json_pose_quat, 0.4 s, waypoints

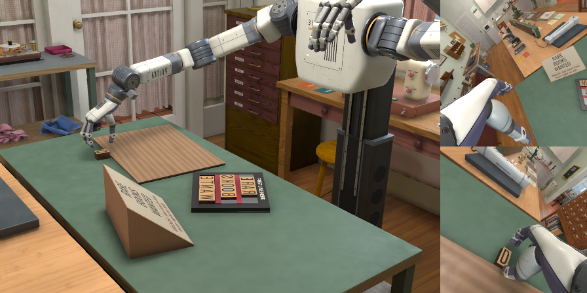R 664 -450 60, 0 1 -100, 99 -13 0, 51, tips 15 14 124, 24 80 126, 7 80 125, -10 40 65, -21 39 59. L 478 346 500, 0 0 -100, -100 0 0, 96, tips 15 12 123, 21 -106 124, 4 -106 125, -13 -107 122, -28 -104 102. Base. Camera 1408 1172 744, -56 -74 -37, -80 60 1
{"right": {"position": [0.664, -0.450, 0.060], "rotation": [0.003, -0.753, -0.658, -0.001], "gripper": 0.051, "thumb": [0.015, 0.014, 0.124], "index": [0.024, 0.080, 0.126], "middle": [0.007, 0.080, 0.125], "ring": [-0.010, 0.040, 0.065], "little": [-0.021, 0.039, 0.059]}, "left": {"position": [0.478, 0.346, 0.500], "rotation": [0.000, 0.707, -0.707, 0.000], "gripper": 0.096, "thumb": [0.015, 0.012, 0.123], "index": [0.021, -0.106, 0.124], "middle": [0.004, -0.106, 0.125], "ring": [-0.013, -0.107, 0.122], "little": [-0.028, -0.104, 0.102]}, "base": [0.000, 0.000, 0.000]}

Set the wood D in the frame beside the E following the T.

{"right": {"position": [0.664, -0.451, 0.036], "rotation": [0.000, -0.753, -0.658, 0.002]}}
